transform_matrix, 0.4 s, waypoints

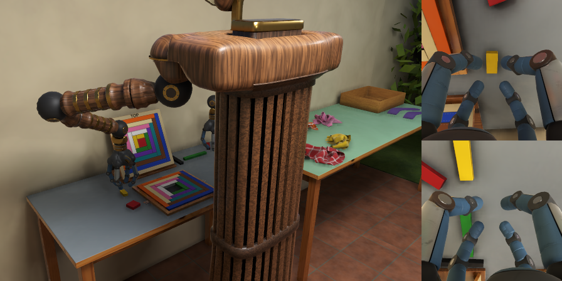R 647 -455 864, -2 0 -100, -72 69 2, 47, tips 0 -33 179, 33 0 178, 0 33 179, -34 0 179. L 571 209 864, 0 0 -100, -64 77 1, 47, tips 0 34 179, 33 0 178, 0 -33 179, -34 0 179. Base. Camera -905 949 1715, 70 -62 -36, -66 -75 1
right matrix: -0.688 -0.725 -0.022 0.647 -0.725 0.689 0.003 -0.455 0.013 0.018 -1.000 0.864; gripper: 0.047; thumb: 0.000 -0.033 0.179; index: 0.033 0.000 0.178; middle: 0.000 0.033 0.179; ring: -0.034 0.000 0.179
left matrix: -0.766 -0.643 -0.003 0.571 -0.643 0.766 0.005 0.209 -0.001 0.006 -1.000 0.864; gripper: 0.047; thumb: 0.000 0.034 0.179; index: 0.033 0.000 0.178; middle: 0.000 -0.033 0.179; ring: -0.034 0.000 0.179
base: 0.000 0.000 0.000

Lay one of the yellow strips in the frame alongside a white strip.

right matrix: -0.684 -0.730 -0.002 0.693 -0.730 0.684 -0.005 -0.541 0.005 -0.002 -1.000 0.864; ring: -0.033 0.000 0.179
left matrix: -0.766 -0.643 -0.003 0.571 -0.643 0.766 0.003 0.208 0.000 0.005 -1.000 0.865; ring: -0.034 0.000 0.178
